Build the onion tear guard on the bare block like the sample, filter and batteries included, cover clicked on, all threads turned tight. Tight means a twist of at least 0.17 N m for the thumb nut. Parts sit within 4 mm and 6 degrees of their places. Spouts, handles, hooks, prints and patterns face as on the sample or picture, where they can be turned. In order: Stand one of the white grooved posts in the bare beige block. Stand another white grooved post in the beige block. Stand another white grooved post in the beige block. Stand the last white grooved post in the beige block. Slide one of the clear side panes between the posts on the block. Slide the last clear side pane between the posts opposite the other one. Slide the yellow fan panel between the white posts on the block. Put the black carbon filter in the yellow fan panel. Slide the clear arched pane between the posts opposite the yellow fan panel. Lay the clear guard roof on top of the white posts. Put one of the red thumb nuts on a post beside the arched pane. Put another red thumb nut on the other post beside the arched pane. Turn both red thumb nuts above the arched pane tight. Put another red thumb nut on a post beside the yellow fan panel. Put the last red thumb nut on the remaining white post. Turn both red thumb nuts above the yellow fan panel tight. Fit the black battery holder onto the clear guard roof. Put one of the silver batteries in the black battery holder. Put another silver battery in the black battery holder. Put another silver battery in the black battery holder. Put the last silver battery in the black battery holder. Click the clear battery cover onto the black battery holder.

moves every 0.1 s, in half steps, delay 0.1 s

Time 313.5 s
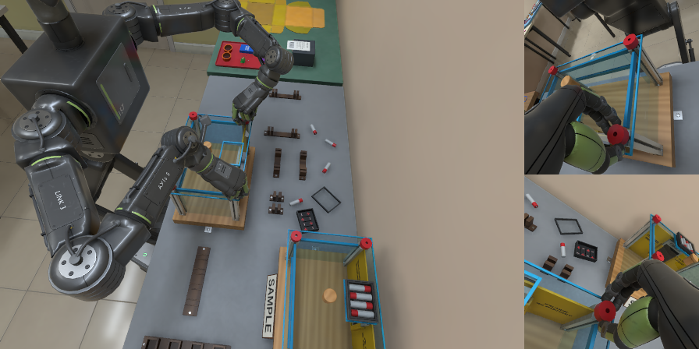C557 R484672346498600500595502470018t513527624i524563625m505559625r490542556l478542551e434622281 L491671416501600499592499538019t514470624i523434625m506438625r490457556l478458551e474622484

R499498504498546502500 L499498506502544500500t502487497i499508498m500505498
L499498506500514498500i499509498
L499498506500502498500t502484495i499510497m500507497
Lt503482494i499511497
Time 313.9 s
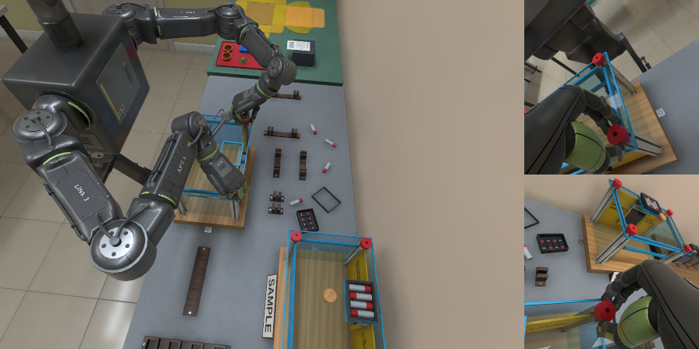C557 R484672346499600500578501437018t513528624i524563626m505559625r490542556l478542551e443624289 L491671416501600498600499502019t514470624i524434625m506438625r490457555l478458551e476622476

R499498506t504513497i499493498m500496498e506490503 L499500506502496500500t502489497i499506498m500505498e501492496
R498498510496498499500t501502500i500499500m500499500e508488503 L501500508504494501500t501498500i499501500m500501500
R496500512496494499500t500498500i500502500m500501500e507484505 L500500510504492501500t500502500i500498500m500498500
R496500512498490502500t500496500i500503500m500503500e502482500 L500500510504490501500t501504500i500496500m500496500
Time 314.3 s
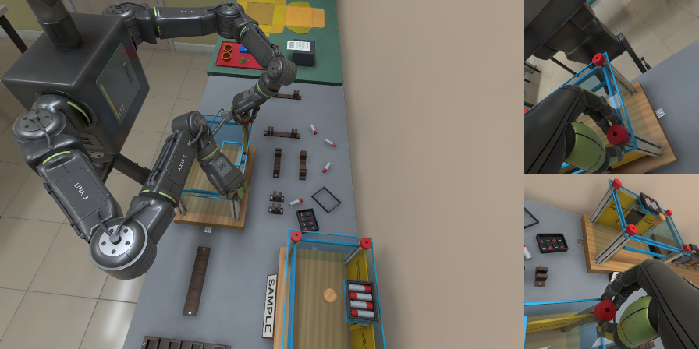C557 R484672346499600499578500437020t513527624i524564626m505560625r490542556l478542551e443622289 L491671416500600499600500503020t513471624i524434625m505437625r490457555l478458551e476621475

R498500510498474502500t501494500i500506500m500508500r500499502l500499501e486488486 L500500510502474500500t501505500i500495500m500494500r500501501l500501501
R497500506498442502500t501497500i500505499m501508499r500497503 L501498508500440500500t502504500i500497500m501494500r500501502
R496500501500414502500t501499500i500503499m501506499r500499506l500499504 L497498504500412498500i500499500m501496500r500502506l501502505
R496496497500402500500t501501500r500499504l501499503 L496498501500400498500i500501500m501498499r500501504l501501504e469506580
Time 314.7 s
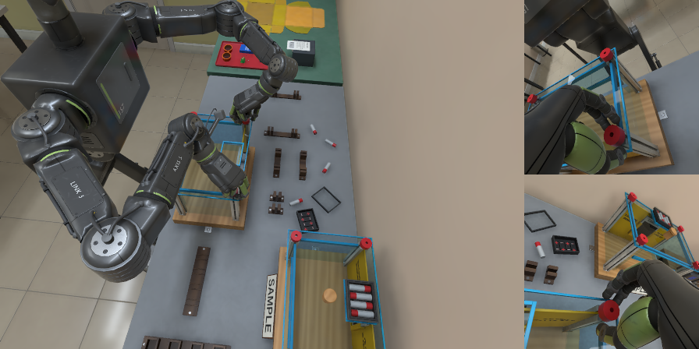C557 R484672347499600498590500456032t514523624i524570626m505569625r490541558l478541551e440619286 L491671417499600501597500525031t514476624i524429625m506430626r490458556l478459551e475622480

R496496497500400498500t501501500i500499500m501500500r500500503l501499506 L496496499498398500500r500502506l501502504
R498496498500404498500r500500502l500500503 L498496502498400500500m500501500r500501505l500501504e459496579
R500496498500410500500r500500502l500500503 L500498502498404500500l500500504
R502498498500414500500r500500502l500500502 L500498502498408500500e460482560
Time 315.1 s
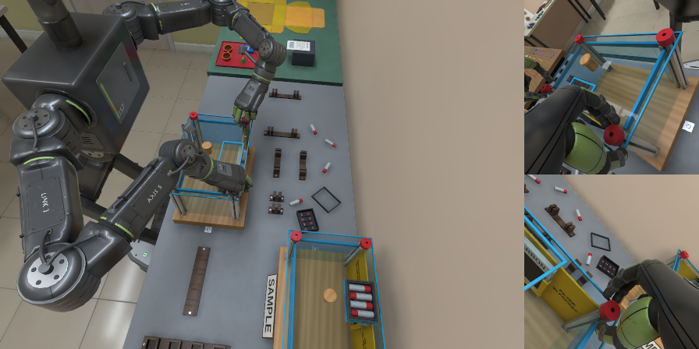C557 R483673347499600498597501526032t515524624i524570625m507571625r490540562l478540557e422619275 L491671418499600502556499583032t515476624i524430625m506428625r490460564l479461557e467622497

R502498498502420498500m499499500r500500502l501499502 L498498502498410500500m500501500r500500501
R500496498502422498500r500500502 L498496502498412500500
R498496500500424500500r500500502 L496498501498418500500
R500498500500420500500 L498498500500422500500
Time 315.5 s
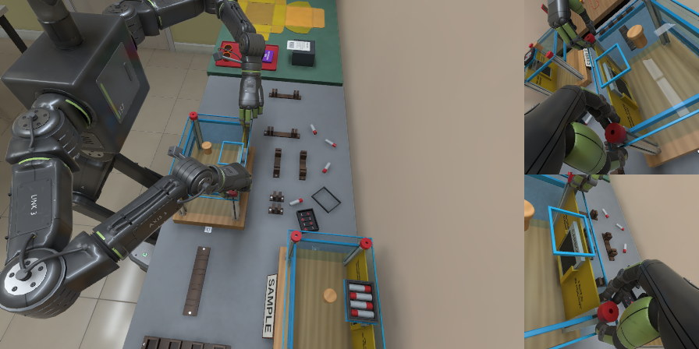C557 R483673347500600499565501576031t515524624i524570625m506570625r490540565l479539559e417618273 L491671418499600501493499600032t515476624i524430625m506430625r490460566l478461559e459618509

R500498502500412500500 L498498500500424500500
R500498502500406500500 L498498502500420500500
R498498502500406498500 L498498502500416500500
R498498502502406498500e566506541 L500496500500412500500
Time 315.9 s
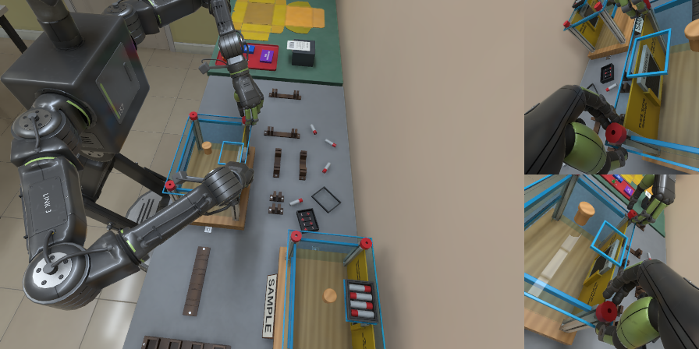C557 R484672347499600499507501600031t515524624i524570625m506570625r490540566l479539559e426621277 L491672418499600500440499580032t515476624i524430626m506430625r490460566l478461559e457615511

R498498502500404500500 L500496500500406500500
R500496502500402500500 L498498500500400498500
R500498502500400500500e573488562 L498498498500398498500e559508412
R500498502498400500500 L498498498500398500500
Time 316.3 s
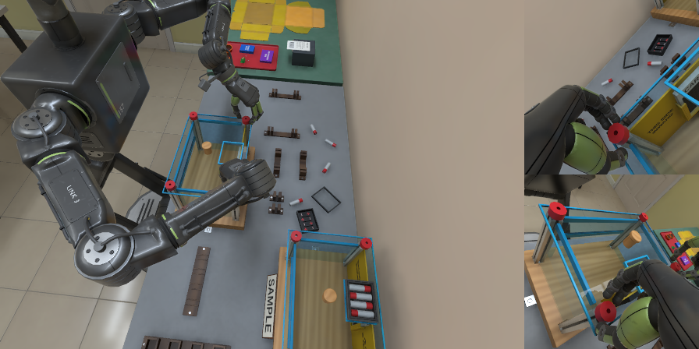C557 R484672347500600501441499581031t515524624i524570625m506570625r490540566l479539559e441622287 L491671418499600500403499524032t515476624i524430625m506430625r490460566l478461559e465617501

R498498502498400498500e557486562 L496498499500398500500e546480400
R498498502500414500500e545478550 L496496499502414500500e534452414
R498498500498454500500 L498496500502452500500
R498498502498486500500
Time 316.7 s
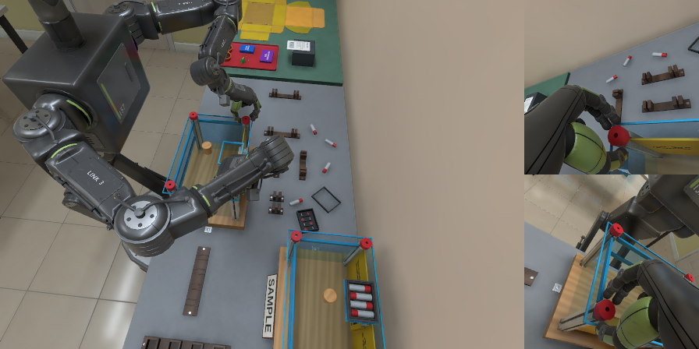C557 R484672347499600501403498523031t515524624i524570625m506570625r490540566l479539559e452618299 L491671417500600499411500455032t515476624i524430625m506430625r490460566l478461559e475613481

R496498501
L498498502
Rt500505500i500496500m500496500 L500498502t500495500i500505500m500505500
R496498501500504498500 L500498502500502500500
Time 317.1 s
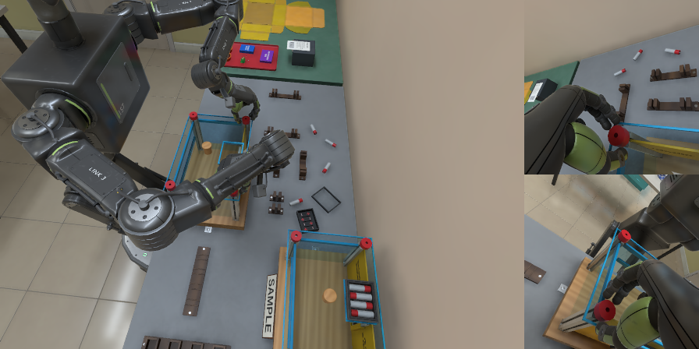C557 R484671347498600500401498517031t515524624i524570625m506570625r490540566l479539559e453617300 L491671417500600499414500449032t515476624i524430625m506430625r490460566l478461559e475612479

R496498501500520498500i500496500m500496500 L502498502500518500500i500505500m500505500
R496498501500552500500t500499500i500495500m500496500 L500498502500552500500t500501500i500506500m500505500
R496500501500580500500i500498500m501496501 L500498502500580500500i500506500m500505500
R498498502500592500500i500501500m501496501 L498498502500594500500i500501500m500505500
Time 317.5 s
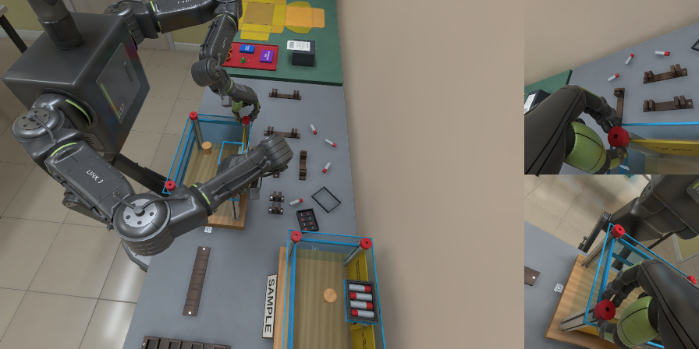C557 R484672347499600500406499534024t514526624i524565625m506565625r490540566l479539559e451618297 L491671417499600499406499465024t515474625i524436626m506436625r490460566l478461559e474612484

R498498502500594500500m500495500 L496500501500596500500m500505500
R498498500500594500500m500494500 L496500501500596500500t500497500i500503499m500501500
R498498500500594500500t501502500i500499500m500498499 L496500501500596500500t500491498i499508498m500502498r500500499l501500499
R498498500500592500500t502511498i499495499m500497498r500500499l500500499 L496500501498592500500t501484496i498512497m499506497r500500497l501500497
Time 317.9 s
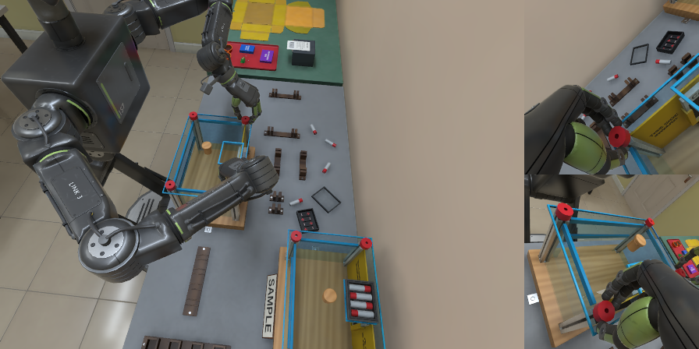C557 R484672347500600499449500586023t514525624i524566625m506560626r490540566l479539559e439620285 L492671417499600501405499532022t515475625i524436626m506440626r490460566l478461559e464612501

R498500500500592500500t502519495i499492498m499494496r500500497l500500497 L496500501498588502500t501480494i497515495m499509495
R498500502500594500500t502522493i499491497m499491495l501500497 L496498501500584502500r500500497l501500497
R498498502498594500500t503520494r500500497 L496498501500578500500t502482495i498516495m500508496r500500497l500500498
R496498501498590500500i498491497m500490496r500500497l501501497 L495500503500576500500m500508497r500500497l500500498
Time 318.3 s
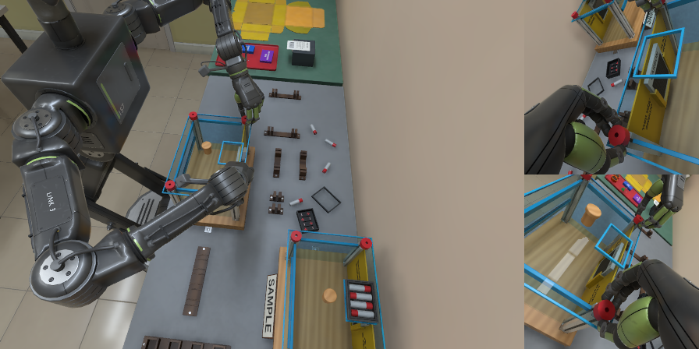C557 R484672347499600499507501600019t514528624i524564625m506560625r490540564l479539558e425620276 L492671417499600501438498579019t515472624i524436626m506441624r490460563l479461557e458612510

R495498503500586498500 L495500503500580500500r500500497l500500498
R497498506500582500500r500500497l500500498 L495500503500586502500
R497498506500578500500r500500497l500500498 L495500503500590502500r500499497l500499498
R497498506498578500500 L495500505500594502500
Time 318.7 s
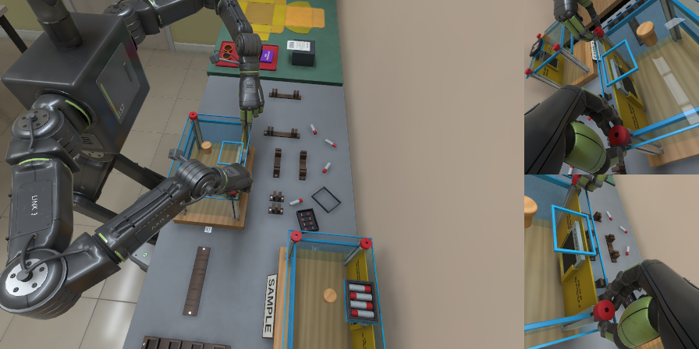C557 R484672346499600499572502569018t513528624i524563625m506559625r490540560l479540554e418618273 L492671416500600502500498600018t515472624i525436626m506440625r491460559l479461554e461615507

R499498506498584500500 L495500505500596502500
R499498504498588500500t505520494r500501498l500501499 L497500506500596502500r499499499l500499499
R501498504500592500500 L497500506500598500500
R501498506500594500500 L499500506500596500500
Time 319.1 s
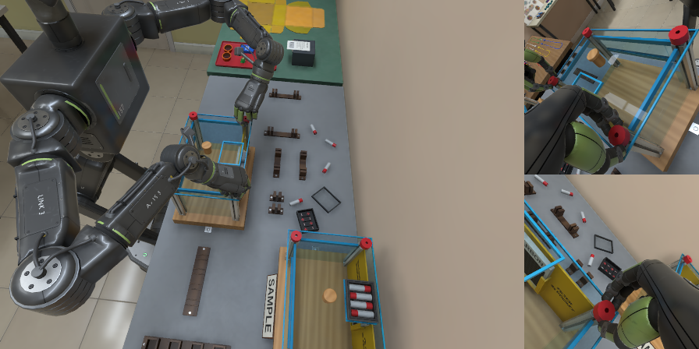C557 R484672346498600498599502515018t513528624i524563625m506559625r490540558l479540552e423619275 L491671416500600500563499577018t514472624i525437626m506440625r490459557l479459552e469621495

R501498506498594500500i499492498m499491497r499501499l500501499 L499500504500596500500r500498499l500499499
R501498504498594500500 L499500506502596500500
R501496504498570500500 L501500506502572500500
R499496504498532502500i498491497m500491496r500502499 L503498505502532500500
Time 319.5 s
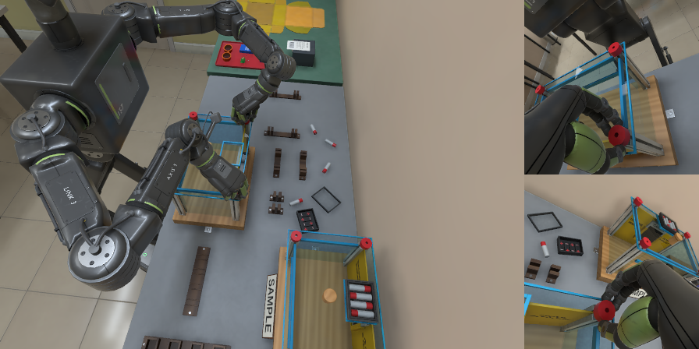C557 R484672346499600499586501449018t513528624i524563625m506559625r490541557l478541551e440622286 L491671416501600499598500518018t514472624i525437626m506440625r490457556l478458551e475622478

hold
Lt504483495i496516494
Rt505519494 Lt504484495
R501498508498498500500t502509498i499496499m500496498e505490505 L503500509t502492498i498508498m500504498e500494502
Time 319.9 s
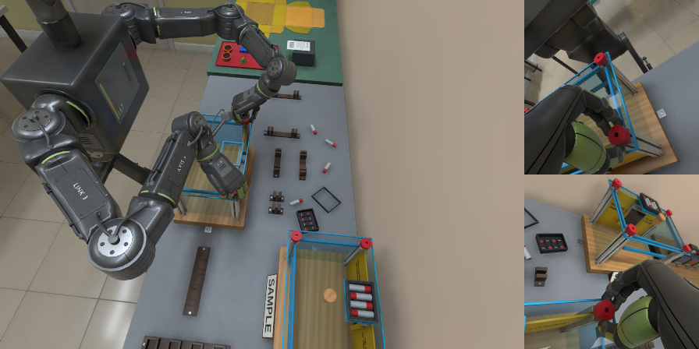C557 R484672346499600499578501437018t513528624i523564625m506559626r490543556l478542551e443623289 L491671416500600499600500504018t514472624i525436626m506440625r490457556l478458551e476622475

R498500514498496500500t499500500i500501500m500501500e509486507 L504500513502496500500t499500500i501500500m500499500e500494502
R498500514498492500500t500498500i500502500m500502500e505482505 L504498515502494500500t499502500i501498500m500498500e499494506
R498500512498488500500t501495500i500503500m500503500e500482500 L504500513502490500500t500504500i501496500m500497500
R498498510498466502500t502493500i500505500m500509499r500498502l500499501e477486476 L503500509502466500500t501507500i500493499m500494499r500502502l500501502
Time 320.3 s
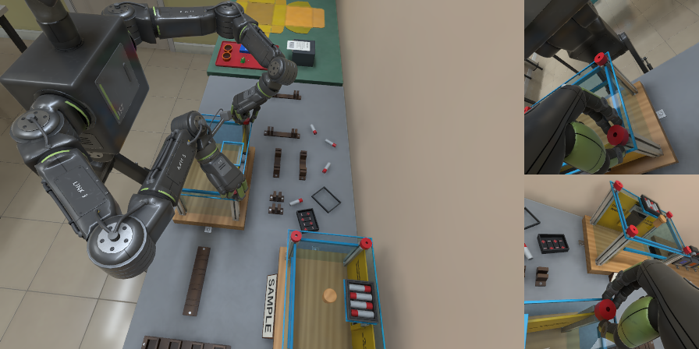C557 R484672346499600498579500439022t512527624i524566625m506563626r490543556l478542551e444620289 L491671416500600500600500505023t513472624i525434627m506436626r490457556l478458551e476621476

R497498506500430502500t501497500i500505500m500508499r500499504l500499503e440500454 L501500506500430498500t501503500i499495499m501495499r500501504l500501503
R496498501500406500500t501500500i500502500m501506499r500497504l501497504 L497498506500406498500i499498499m501496499r500503504l501502505
R496498497500400498500m501502500r500499506l501499505 L495498503500398500500t501499500r500501506l500501503
R496496497500402498500i500499500m500499500r500500504 L496498501500400502500i500501500r500500504l501502503e461502581
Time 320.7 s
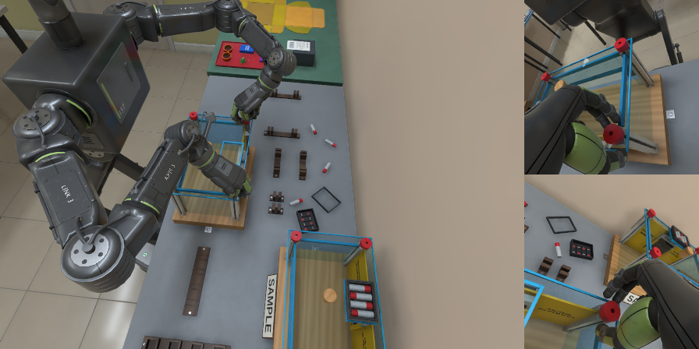C557 R484673348498600498598501478034t514523624i524571625m506572625r490541559l478540554e433619281 L492671418500600501588499547034t514477624i524428626m506428625r490459559l478459554e473622486

R498496498500406498500r500500504l500500503 L496496501498404500500i500501500m500502500r500500504l501501503
R500496498500412498500m500498500 L498496502498408500500l501501503
R502496498500418498500r500500502l500500502 L498498502498408500500r500500502e461484557
R502498500500422500500 L498498502500410500500
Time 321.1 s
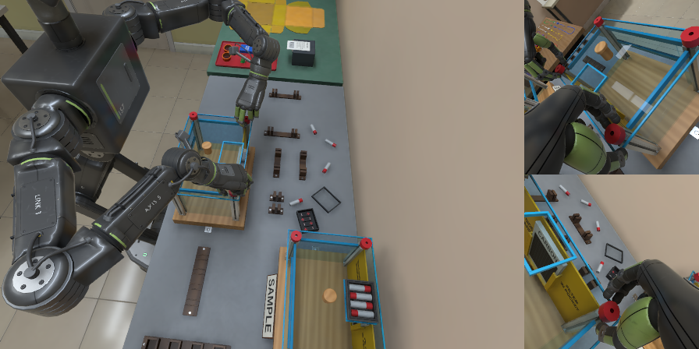C557 R483672347499600498589501546032t514523624i524570625m506571625r490540564l478539558e419619273 L491671418500600501536499593032t515477624i524429625m507429625r490460565l479461558e464621502

R500498500500422500500r500500501 L498498502498414500500l500500501
R500498500500420500500 L498498500498420500500i499501500
R500498500500414500500 L496498499498422500500
R500498500502408500500 L498498500500422500500
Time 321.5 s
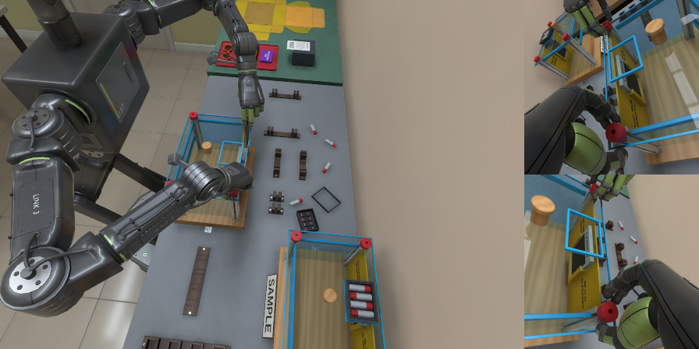C557 R484672347499600499556502583031t514523624i524570625m507570625r490540566l478539559e420619274 L491671418500600501480499598032t515477624i524429625m507430625r490459566l479461559e458616510

R498498502502406498500e558506529 L498498502500418502500
R498498502500408498500 L500498500500416500500
R498496502500404500500 L500496500500410498500
R498496502500402500500 L498496500500404500500
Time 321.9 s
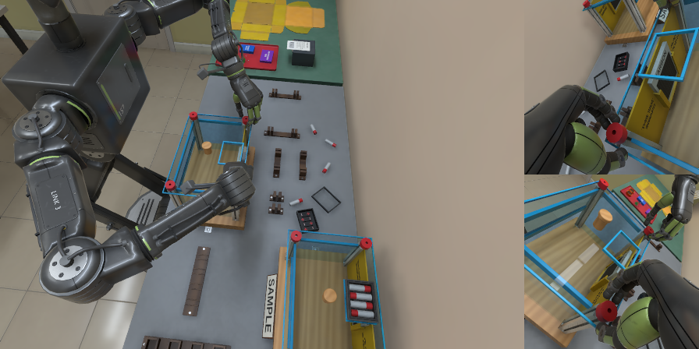C557 R484672347500600500484500599031t514523624i524570625m507570625r490540566l478539559e431620280 L491672418499600501424499565032t515477624i523430626m507430625r490459566l479461560e459616509

R500498502500400500500e573496560 L498498500498398500500e554502426
R500500502500400500500e569484564 L498498500500398500500
R500498502500400498500 L498498500502398500500e552494403
R498498502498402498500 L496500499502400500500e543466395
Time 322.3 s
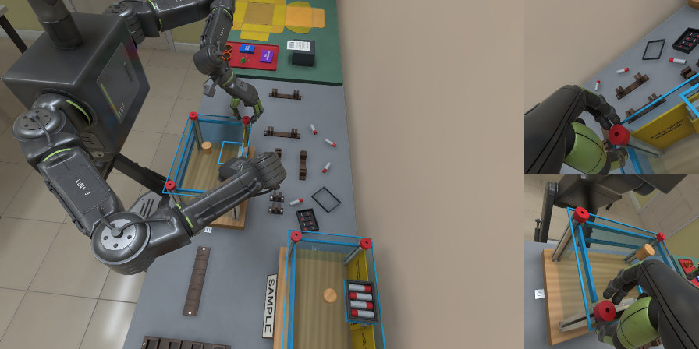C557 R484672347499600501422499562031t514523624i524570625m507570625r490540566l478539559e446620292 L491671418499600499400499498032t515477624i523430625m507430625r490459566l479461560e469617494

R498496502498428500500e536488544 L496496499502428498500e527458421
R496498501 L498496500502468500500
R496496501500494500500 L498498502
hold
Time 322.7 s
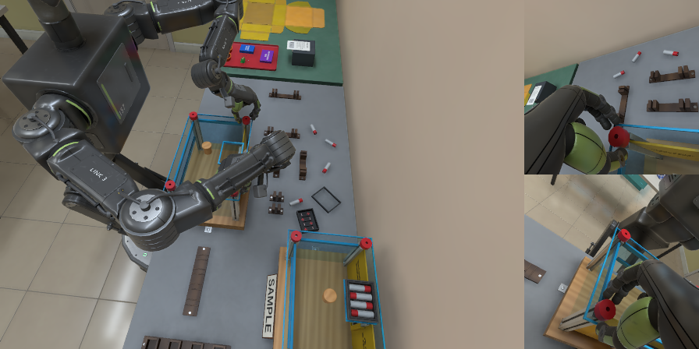C557 R484672347498600500402498517031t514523624i524570625m507570625r490540566l478539559e453618300 L491671417501600499413500451032t515477624i523430625m507430625r490459566l479461560e475611480

hold
hold
Rt501504500i500496500m500496500 Lt500496500i500505500m500505500
R496500501498502500500 L500498502500502500500
R496498501498516500500i500495500m500495500 L500498502500516500500i500505500m500505500
